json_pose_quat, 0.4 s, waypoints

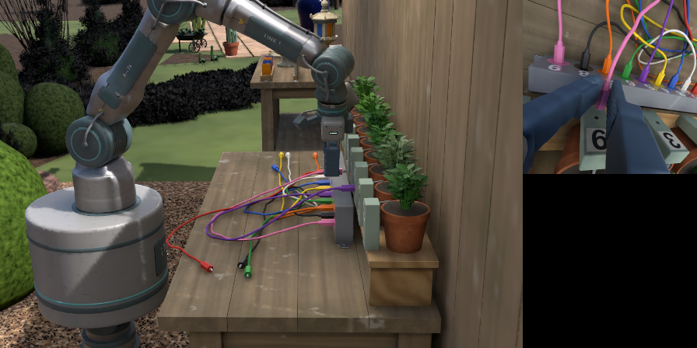R 587 -146 139, 2 22 -98, 6 97 22, 12. Base. Camera 425 -1588 610, 0 95 -31, 100 -1 -3
{"arm": {"position": [0.587, -0.146, 0.139], "rotation": [0.004, 0.032, 0.993, 0.112], "gripper": 0.012}, "base": [0.000, 0.000, 0.000]}

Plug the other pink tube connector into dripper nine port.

{"arm": {"position": [0.603, -0.147, 0.139], "rotation": [0.005, 0.032, 0.993, 0.111], "gripper": 0.000}}
